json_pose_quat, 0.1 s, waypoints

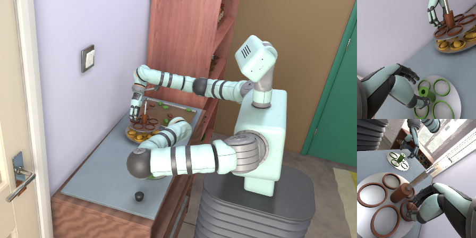R 585 -210 106, -1 1 -100, -1 100 1, 16, tips 13 24 104, 18 52 105, 3 53 105. L 416 8 85, 1 -14 -99, -100 -4 0, 45, tips 13 -10 104, 18 -68 105, 3 -68 105. Base. Camera 94 1142 948, 18 -85 -50, -95 -27 12
{"right": {"position": [0.585, -0.210, 0.106], "rotation": [0.004, 0.003, -1.000, -0.005], "gripper": 0.016, "thumb": [0.013, 0.024, 0.104], "index": [0.018, 0.052, 0.105], "middle": [0.003, 0.053, 0.105]}, "left": {"position": [0.416, 0.008, 0.085], "rotation": [0.049, 0.720, -0.691, 0.052], "gripper": 0.045, "thumb": [0.013, -0.010, 0.104], "index": [0.018, -0.068, 0.105], "middle": [0.003, -0.068, 0.105]}, "base": [0.000, 0.000, 0.000]}

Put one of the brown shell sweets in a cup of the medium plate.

{"right": {"position": [0.585, -0.210, 0.104], "rotation": [0.003, 0.001, -1.000, -0.006], "gripper": 0.002, "thumb": [0.014, 0.031, 0.102], "index": [0.018, 0.049, 0.104], "middle": [0.003, 0.051, 0.104]}, "left": {"position": [0.416, 0.007, 0.086], "gripper": 0.046, "middle": [0.003, -0.067, 0.105]}}
